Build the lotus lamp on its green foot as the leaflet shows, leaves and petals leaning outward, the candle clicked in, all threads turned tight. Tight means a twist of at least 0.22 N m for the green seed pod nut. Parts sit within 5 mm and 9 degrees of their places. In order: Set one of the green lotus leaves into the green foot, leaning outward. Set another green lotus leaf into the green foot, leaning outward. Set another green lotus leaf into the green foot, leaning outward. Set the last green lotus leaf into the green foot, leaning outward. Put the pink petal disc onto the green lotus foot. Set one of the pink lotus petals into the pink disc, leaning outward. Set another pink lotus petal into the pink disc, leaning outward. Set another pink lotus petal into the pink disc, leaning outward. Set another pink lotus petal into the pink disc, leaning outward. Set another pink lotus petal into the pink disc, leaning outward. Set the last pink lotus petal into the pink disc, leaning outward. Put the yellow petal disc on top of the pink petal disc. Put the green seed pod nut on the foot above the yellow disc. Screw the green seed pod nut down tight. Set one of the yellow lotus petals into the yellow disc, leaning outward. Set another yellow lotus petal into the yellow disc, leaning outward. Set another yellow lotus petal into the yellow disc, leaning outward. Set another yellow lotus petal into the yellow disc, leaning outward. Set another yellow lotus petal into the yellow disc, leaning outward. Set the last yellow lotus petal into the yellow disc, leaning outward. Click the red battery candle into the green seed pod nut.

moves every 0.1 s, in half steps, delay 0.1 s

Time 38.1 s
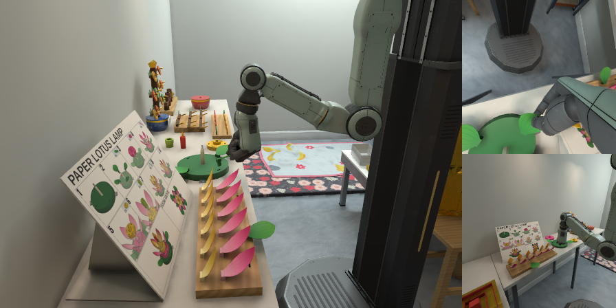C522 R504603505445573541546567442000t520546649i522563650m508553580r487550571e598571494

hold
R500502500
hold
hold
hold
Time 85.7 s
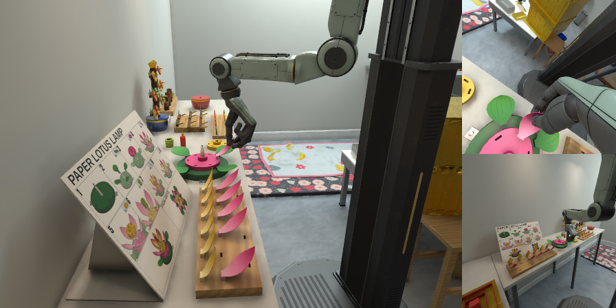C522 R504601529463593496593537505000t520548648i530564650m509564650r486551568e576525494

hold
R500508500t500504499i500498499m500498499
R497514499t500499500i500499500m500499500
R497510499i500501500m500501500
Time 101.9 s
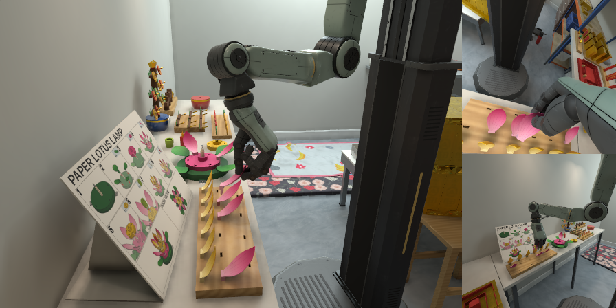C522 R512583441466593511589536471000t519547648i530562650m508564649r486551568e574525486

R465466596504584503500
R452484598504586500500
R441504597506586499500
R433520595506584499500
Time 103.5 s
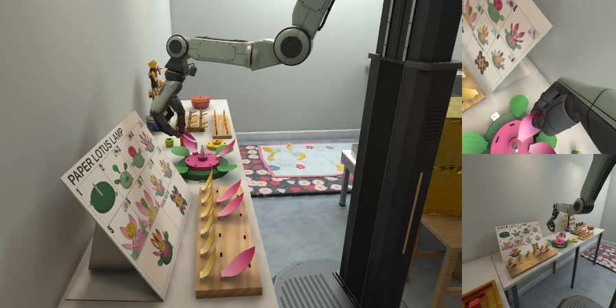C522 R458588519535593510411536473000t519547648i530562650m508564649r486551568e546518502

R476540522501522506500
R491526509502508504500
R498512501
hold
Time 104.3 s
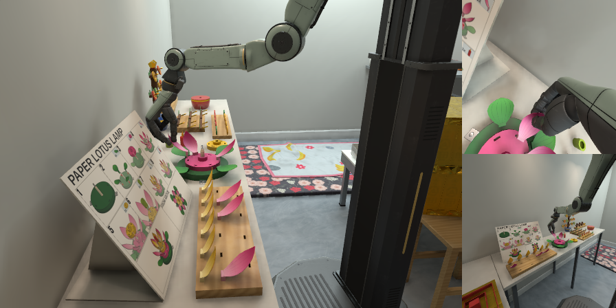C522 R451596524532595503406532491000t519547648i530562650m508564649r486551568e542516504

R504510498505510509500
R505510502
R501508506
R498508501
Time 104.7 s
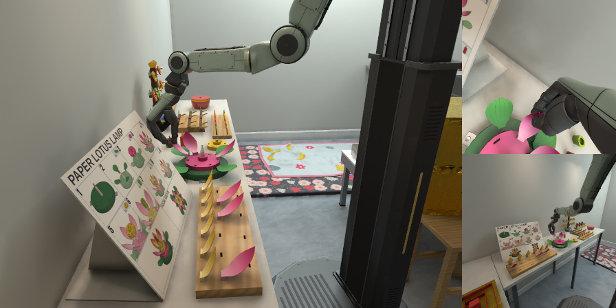C522 R452598525528596503404528495000t519547648i530562650m508564649r486551568e545518503

R499508494
R503510496
R505512502
hold
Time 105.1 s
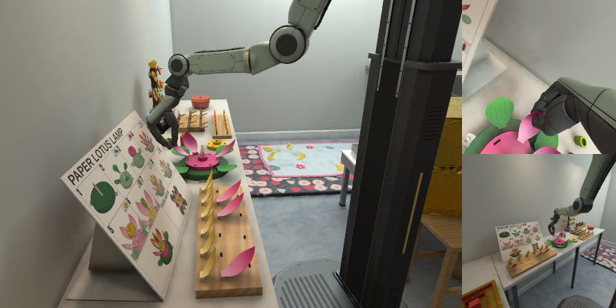C522 R452600524528596503404528495000t519547648i530562650m508564649r486551568e545518503

R501502502
hold
hold
hold
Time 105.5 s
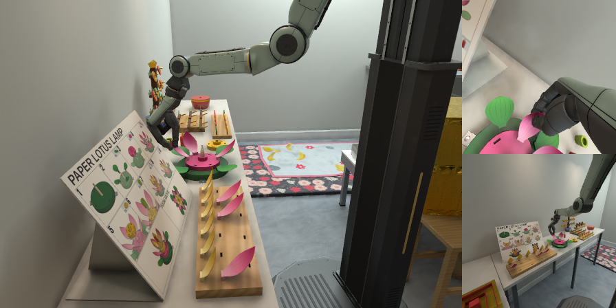C522 R452601525528596503404528495000t519547648i530562650m508564649r486551568e545518503

R500508500t500503499i500498499m500499499
R500516500t501500500i500499500m500499500
R498512501t500499500i500501500m500501500
Rt500499500
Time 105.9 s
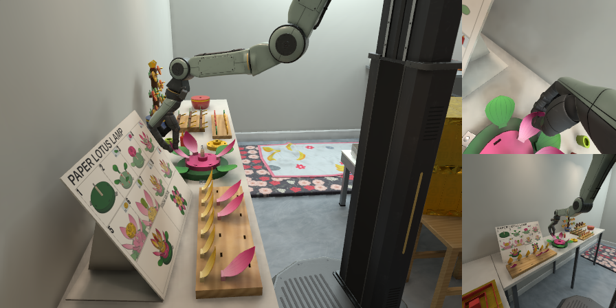C522 R452603525528596503404529495000t519546648i531563650m509564649r486551568e544517503

Rt500499500i500502500m500502500
R502498499t500499500i500502500m500502500
Rt500495500i500505500m500505500r500500501
R500496500t500492500i500510500m500509500r500498506
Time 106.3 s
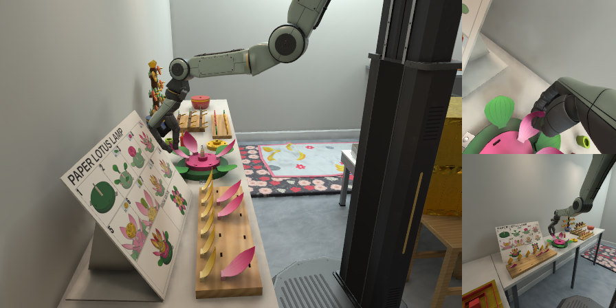C522 R452603525528596503404528495002t519545648i530565650m509566649r486551568e544517504

R497490499r500499506
R495480498t500497500r500499507
R490466498r500499506
R489454497500498500500r500499505
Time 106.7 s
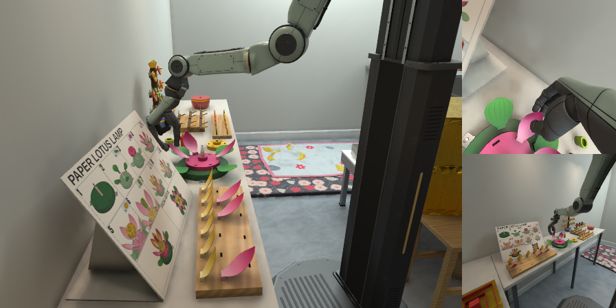C522 R451600524528596503404528495017t519538648i530574650m509574649r486549575e544518503

R493446490502492499500
R502448478503480496500t500500501
R524454456507456492500r500500501
R546462433512432489500
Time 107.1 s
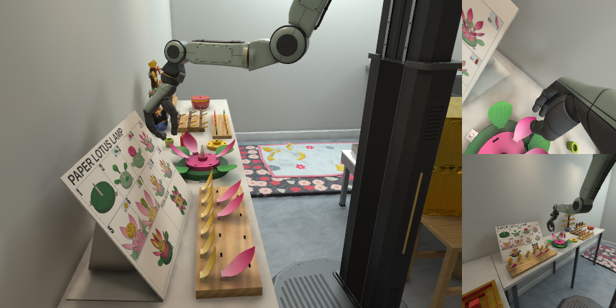C522 R451588521529595509406530485018t519538649i530574650m509575649r486548579e544518502

R561470415512416489500
R569476409511410487500
R572486410510408485500
R571492412509406486500
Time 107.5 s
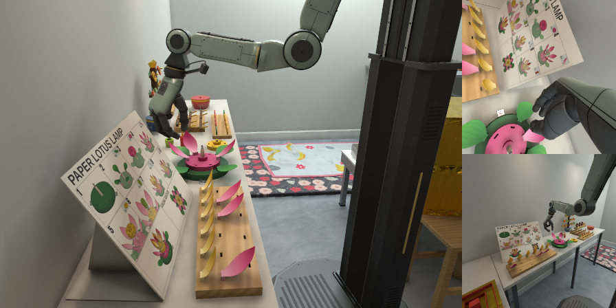C522 R464581504522591535435540436017t519538649i530574650m509575649r486548580e552521496

R573498411507406487500
R574500413505406488500
R575504415503406489500
R576506417502406490500
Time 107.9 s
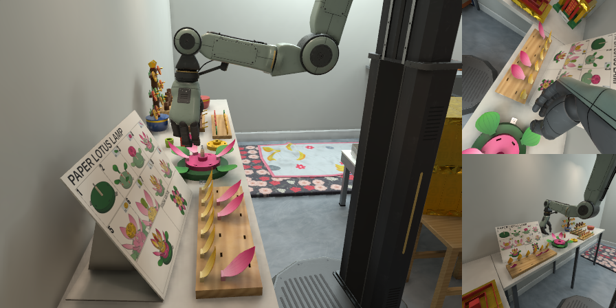C522 R479580485497587548495548413017t519538649i530574650m509575649r486548580e561523491

R575510419499406489500
R571514421498406488500
R571518421496406488500
R571524421496406488500
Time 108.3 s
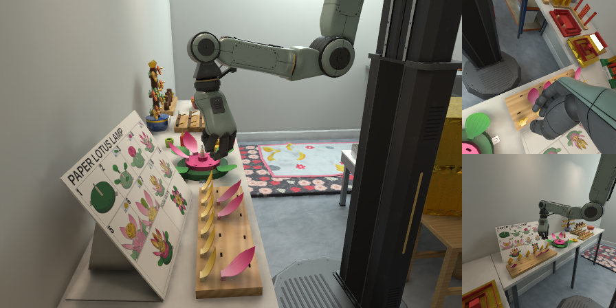C522 R493582467471588537557547432017t519538649i530574650m509575649r486548580e570525488

R570530422493406488500
R567536426492408486500
R557540436492418486500
R542544446492434486500
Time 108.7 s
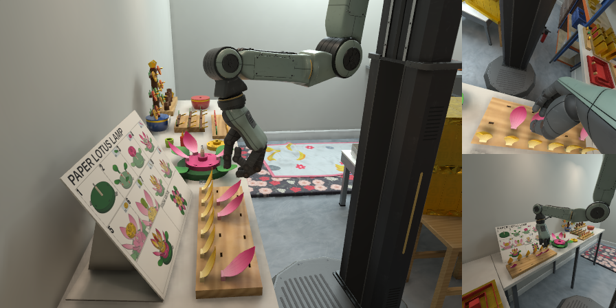C522 R508589449462592510591539484017t519538649i530574650m509575649r486548580e574525487

R521538466495460491500
R508526485495482496500
R503512496
hold
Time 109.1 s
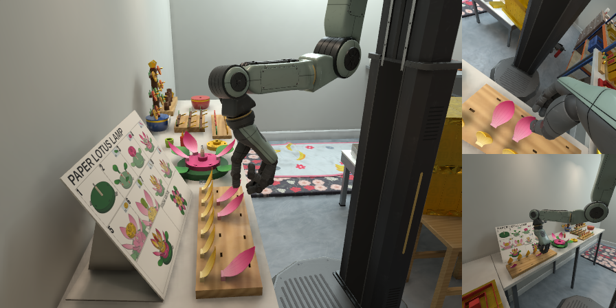C522 R512596443466594497594534508017t519538649i530574650m509575649r486548580e573525486

hold
hold
hold
R495524498t500505500i500496500m500497501
R488544495503502501500t500506500i500495500m500496501
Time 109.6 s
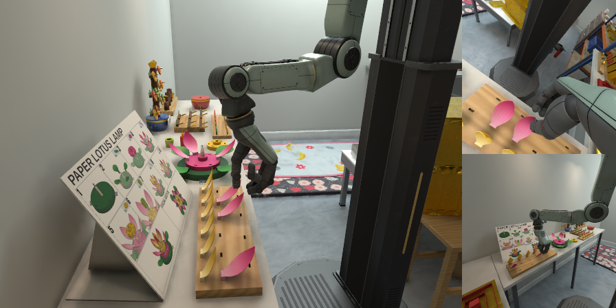C522 R512596443467594497594534508017t519538649i530574650m509575649r486548580e573525486

R486544496t500506500i500495500m500495500
R490534498500500500500t500506500i500495500m500494500
R496518500t500506500i500495500m500494500
Rt500506500i500494500m500495500
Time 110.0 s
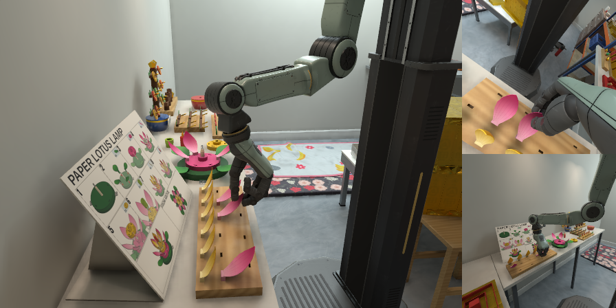C522 R510605442467594498594533507005t519545649i531569650m509569650r486548580e570524483

Rt500502499i500498499m500499499
R501500502t500505498i500498499m499498499r500500499
Rt501509497i499497499m499496498r500500496
Rt501508497i499497499
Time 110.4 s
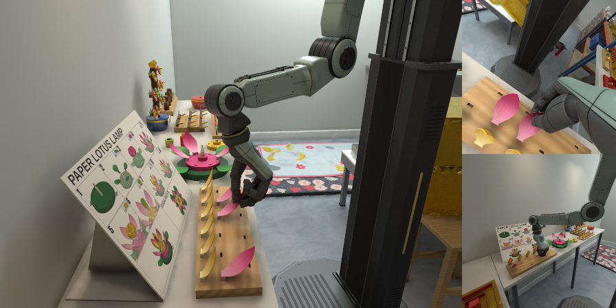C522 R510606442466594498594534507000t519548649i531565650m508566650r486548580e570524483

Ri499496498r500500496
Rr500500497
R500494500r500500497
R500486500r500501497
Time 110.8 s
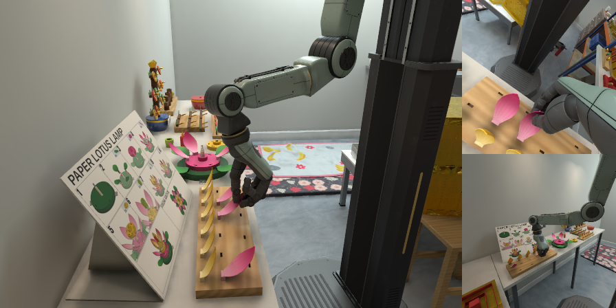C522 R510606442466594498594534507000t519549648i531565649m508565650r486548575e570524483

R500478500r500501497
R500472500500502500500
R502470508500508500500r500501497
R504466520501516502500
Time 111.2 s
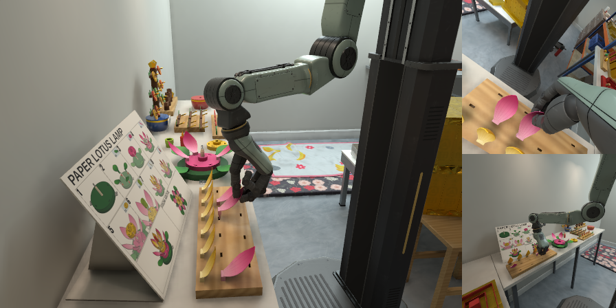C522 R510601442466594498594534507000t519549648i531565649m508565650r486549571e570524484

R505452543502536504500
R500440564500558504500r500501498
R488440579500574504500
R475448588503584505500
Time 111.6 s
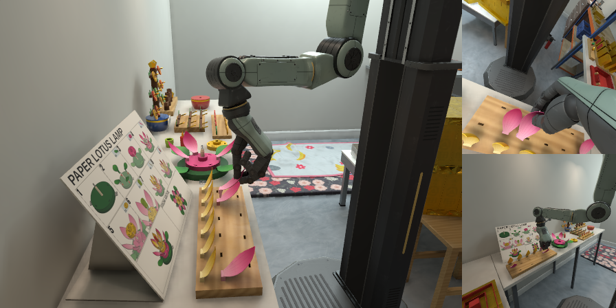C522 R510591451465593507592536482000t519549648i531565649m508565650r486550569e576525489

R458460591504590503500
R446474590501590502500
R433486588501590502500
R424496588500592500500
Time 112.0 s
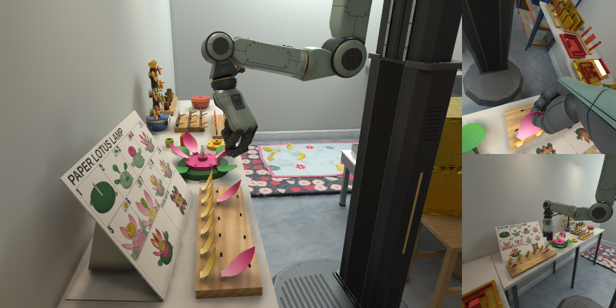C522 R502582472475593528561537430000t519549648i531565649m508565650r486551567e578525491

R416508585498588501500
R410520582498584501500
R405530573496578502500
R404540562496570500500
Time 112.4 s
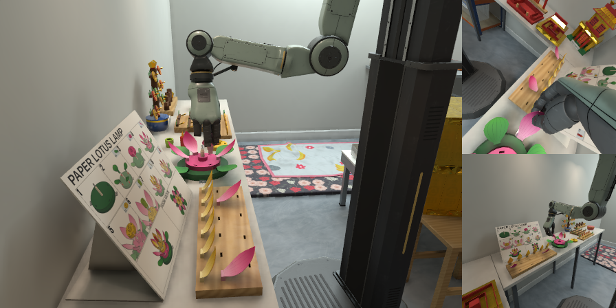C522 R486583490498594535504535406000t519549648i531565649m508565650r486551567e566524493

R417546549496554500500
R436546537496540502500
R461538521499524503500
R484526508
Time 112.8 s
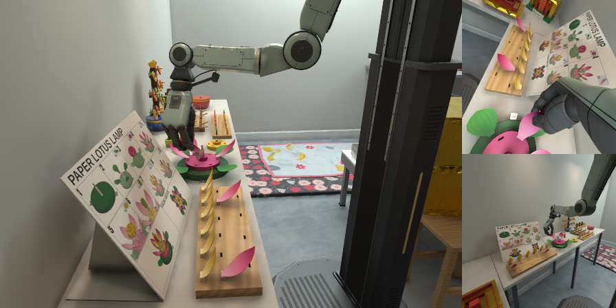C522 R469593502514595529465532412000t519549648i531565649m508565650r486551567e551521497

R496514500502502504500
hold
hold
hold
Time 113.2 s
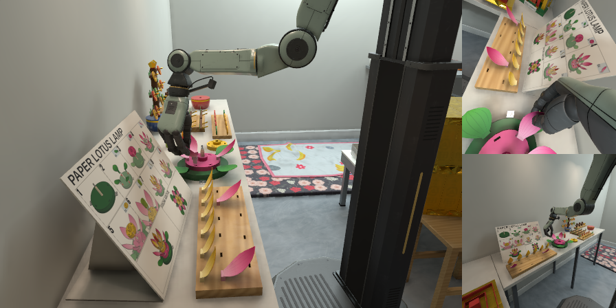C522 R467596503514595529460532414000t519549648i531565649m508565650r486551567e550520498

hold
R505504502497498506500
R509508504493498513500
R504508507496500509500
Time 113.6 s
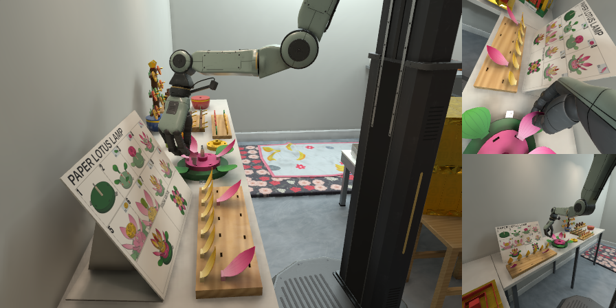C522 R467597503511596527460529413000t519549648i531565649m508565650r486551567e551520498

R496508505
R500508500
R505508497t500506498m500496498r500501500
R503510501
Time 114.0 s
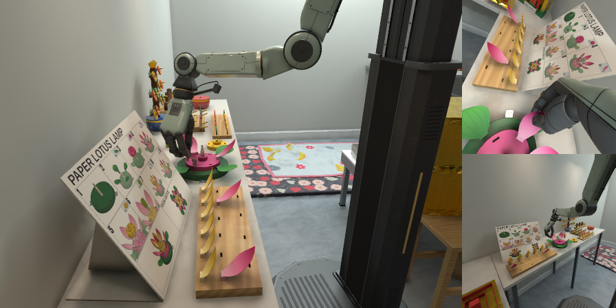C522 R467599503508596526459527413000t519549648i531565649m508565650r486551567e553521498

R500512504
R498506505
R499502503
hold
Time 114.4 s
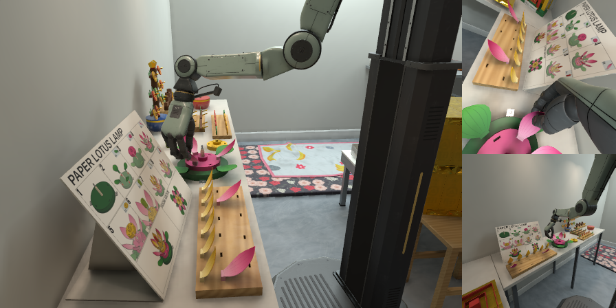C522 R468601504508596526459527413000t519549648i531565649m508565650r486552567e553521498

hold
hold
R501508497t500503499i500498500m500498499
R499516498t500501500i500499500m500499500
R499512498t500499500i500501500m500501500
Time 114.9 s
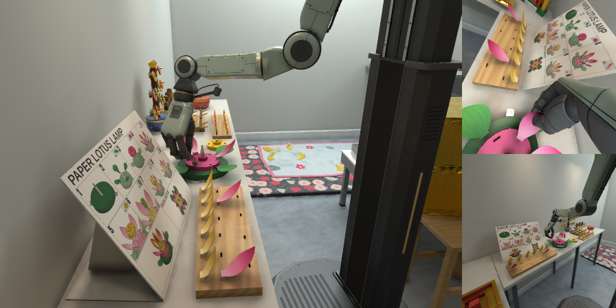C522 R468601504508596526459527413000t519549648i531565649m508565650r486552567e553521498

hold
R500498500t500499500i500502500m500502500
Rt500499500i500502500
R500498500t500495500i500505500m500505500r500500501
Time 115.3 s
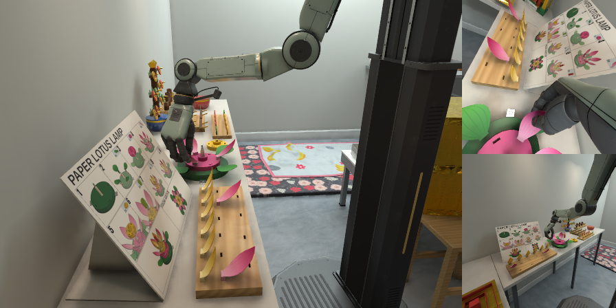C522 R467603504508596526459527413000t519547648i531566650m508566650r486552567e552521498

R499496498t500491500i500508500m500508500r500498505
R498490496r500499506
R498482496r500499506
R498466492r500499506
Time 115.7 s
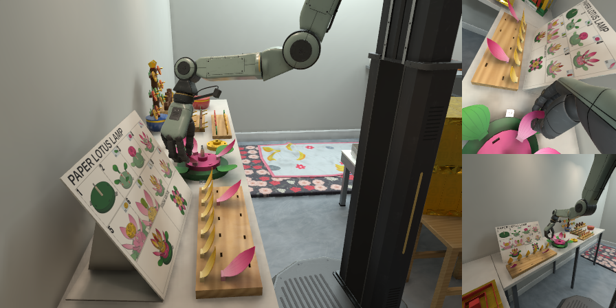C522 R467602503508596526459527413014t519540648i531573649m508574650r486550572e552521498

R496454488500498500500r500498505
R502450483503492501500t500499500r500498505
R512452476504480500500
R533462460507456501500
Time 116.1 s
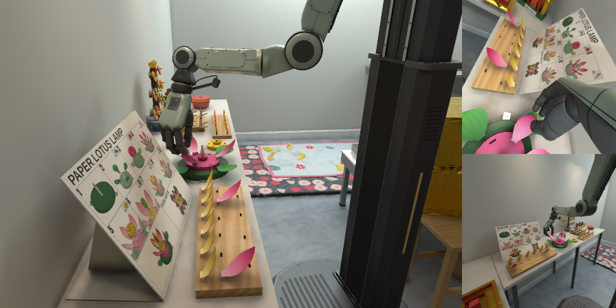C522 R467592501507596527461528412017t519538648i531575650m508575650r486549578e554521497

R552474449512434501500
R568486441513418500500
R574492438511408499500
R578500438510406497500
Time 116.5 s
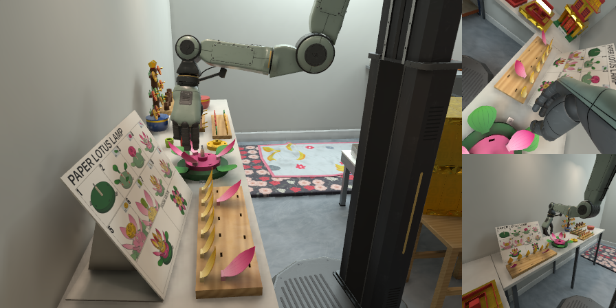C522 R477586491491593534503535406018t519538648i531575650m508575650r486548580e561523493

R579504440507406496500
R575508442505406497500
R574512443504406495500
R575520442502406492500
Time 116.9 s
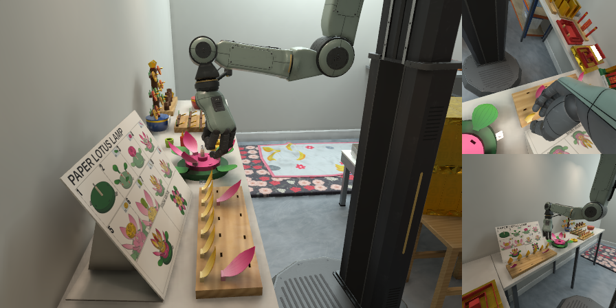C522 R492586477469591526564540434018t519538648i531575650m508575650r486548580e572525490

R572524444502408490500
R560532450500420491500
R545536460498436492500
R526532477499460494500
